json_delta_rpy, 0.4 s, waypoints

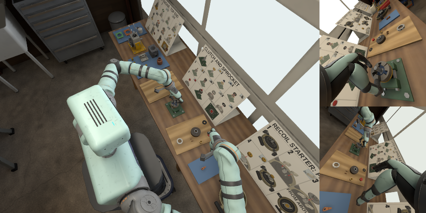R 416 -120 1128, 0 0 -100, 47 88 0, 81, tips 13 -10 103, 18 89 104, 3 90 105. L 433 238 961, 0 -1 -100, -53 85 -1, 25, tips 13 -13 91, 14 -64 92, 5 -38 53. Base. Camera 141 -257 1950, 16 45 -88, 90 -44 -6

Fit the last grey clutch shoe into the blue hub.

{"right": {"position": {"x": 0.0, "y": 0.1, "z": 0.0}, "thumb": {"thumb_x": -0.2, "thumb_y": 0.1, "thumb_z": 0.0}, "middle": {"middle_x": -0.1, "middle_y": 0.0, "middle_z": 0.0}}, "left": {"position": {"x": -0.1, "y": 0.0, "z": 0.2}, "grip": 0.37, "thumb": {"thumb_x": -1.0, "thumb_y": 3.3, "thumb_z": -0.1}, "index": {"index_x": -1.2, "index_y": -4.6, "index_z": -0.1}, "middle": {"middle_x": 0.0, "middle_y": 1.0, "middle_z": 6.0}}, "base": {"forward": -0.1, "left": 0.1, "turn_left": 0.0}}
